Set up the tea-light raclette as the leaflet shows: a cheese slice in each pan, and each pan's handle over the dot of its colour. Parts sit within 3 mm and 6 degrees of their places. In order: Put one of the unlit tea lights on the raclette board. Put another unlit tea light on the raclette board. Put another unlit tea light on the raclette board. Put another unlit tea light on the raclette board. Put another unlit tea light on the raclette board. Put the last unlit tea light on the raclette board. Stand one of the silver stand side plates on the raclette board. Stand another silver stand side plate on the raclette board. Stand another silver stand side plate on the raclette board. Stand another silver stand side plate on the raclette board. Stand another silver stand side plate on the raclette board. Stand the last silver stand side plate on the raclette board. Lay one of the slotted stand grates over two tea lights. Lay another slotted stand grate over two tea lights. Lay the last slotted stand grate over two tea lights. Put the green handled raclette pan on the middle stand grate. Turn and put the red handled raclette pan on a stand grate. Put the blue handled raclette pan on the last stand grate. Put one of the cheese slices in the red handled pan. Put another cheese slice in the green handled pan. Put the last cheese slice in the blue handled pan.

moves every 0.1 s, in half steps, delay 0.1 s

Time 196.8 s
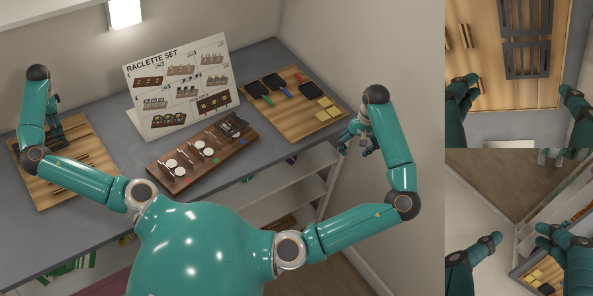C550 R617795500499600500402499520046t500468645i512531646m488531647e631771436 L363832552500600499455501589116t500567645i512435647m488434647e376791481

L482544504501492502500
L494532500
L500516500
L500504500
hold
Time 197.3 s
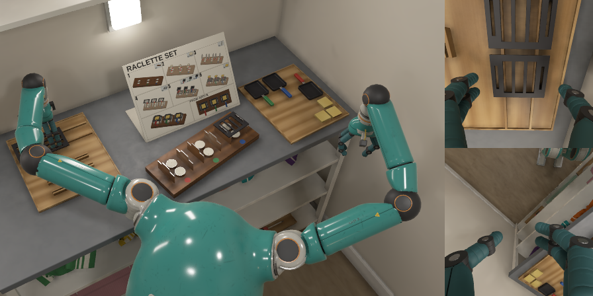C550 R617795500499600500402499520046t500468645i512531646m488531647e631771436 L358842552500600499450500586116t500567645i512435647m488434647e376791481

hold
L501516502502496499500e497508497
L503534501501494497500e496510495
L503540501
L500536500500498500500
L500528500
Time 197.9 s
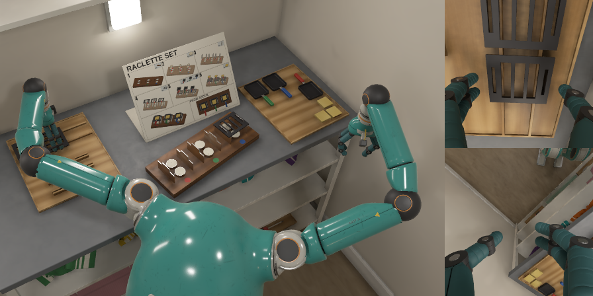C550 R617795500500600500402500520046t500468645i512531646m488531647e631771436 L358848553501600500447500585116t500567645i512435647m488434647e375793480

L500520500
L500510500
hold
hold
L500500500t500494500i500504500m500504500
Lt500486500i500512500m500512500
